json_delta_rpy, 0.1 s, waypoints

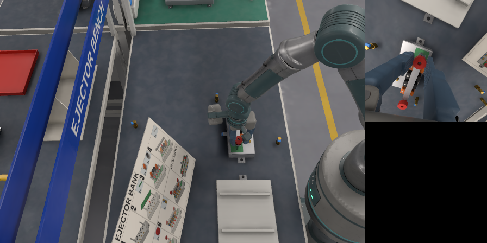R 464 -90 108, 0 1 -100, 97 25 1, 28. Base. Camera 469 581 1227, 15 -54 -83, -98 -18 -6

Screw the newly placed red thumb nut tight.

{"arm": {"position": {"x": -3.0, "y": -9.7, "z": 0.0}, "rotation": {"roll": 0.0, "pitch": 0.1, "yaw": -39.8}, "grip": 0.19}, "base": {"forward": -0.1, "left": 0.8, "turn_left": 0.0}}
